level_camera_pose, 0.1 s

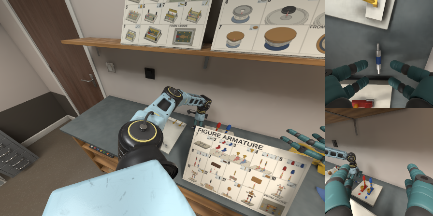R 512 318 245, -10 8 99, 100 0 10, 112, tips 19 -66 131, 19 66 131, -19 66 131, -19 -66 131. L 261 613 561, 0 100 0, 34 0 94, 37, tips 19 27 112, 19 -26 112, -19 -27 113, -19 26 112. Base. Head 72 38. Camera 655, 0 62 78, 100 0 0
R628579311490508599600500510112t500500500i500500500m500500500r500500500 L565653390500600500534500594037t500500500i500500500m500500500r500500500 B500500500 E500500

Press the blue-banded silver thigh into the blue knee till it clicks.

L565654390500600500534500594035t500498498i500503497m500503497r500497497
